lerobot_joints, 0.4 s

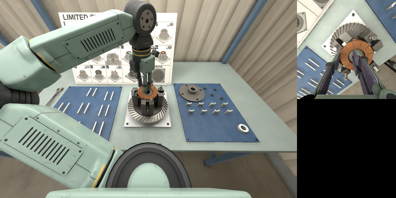R joints -73 114 62 119 55 100 -11, 573 24 148, 0 0 -100, -71 -70 0, 35. Torso joints 590. Base. Head 0 50. Camera 233 0 459, 64 0 -77, 0 -100 0
{"j1.pos": -72.6, "j2.pos": 113.9, "j3.pos": 62.3, "j4.pos": 119.5, "j5.pos": 55.3, "j6.pos": 99.9, "j7.pos": -10.6, "grip.pos": 29, "t1.pos": 589.8, "forward.pos": 0.0, "left.pos": 0.0, "turn_left.pos": 0.0, "pan.pos": 0.0, "tilt.pos": 50.0}

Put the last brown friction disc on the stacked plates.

{"j1.pos": -72.6, "j2.pos": 113.9, "j3.pos": 62.3, "j4.pos": 119.5, "j5.pos": 55.3, "j6.pos": 99.9, "j7.pos": -10.6, "grip.pos": 42, "t1.pos": 589.8, "forward.pos": 0.0, "left.pos": 0.0, "turn_left.pos": 0.0, "pan.pos": 0.0, "tilt.pos": 50.0}
